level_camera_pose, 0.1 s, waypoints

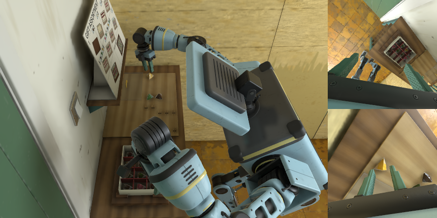R -102 1089 1370, 17 98 -14, 76 -22 -61, 36. L -58 754 471, -10 99 13, -50 -16 85, 110. Camera 1150, -1 72 69, 100 1 0
R475772592517598486576478439036 L485688368490599513450484585110

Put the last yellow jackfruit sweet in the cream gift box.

R474776592518598487577478441036 L485689368
